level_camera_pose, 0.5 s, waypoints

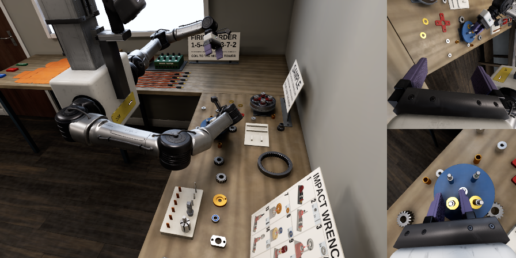R 39 662 881, -41 70 58, 80 -3 60, 32. L 78 462 1264, 8 73 -68, -61 -50 -62, 94. Base. Camera 727, -5 61 79, 100 8 0
R510666470459570558580497560032 L520616566508573432439450438094 B500500500

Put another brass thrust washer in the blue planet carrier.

L530624560504566425447438442094
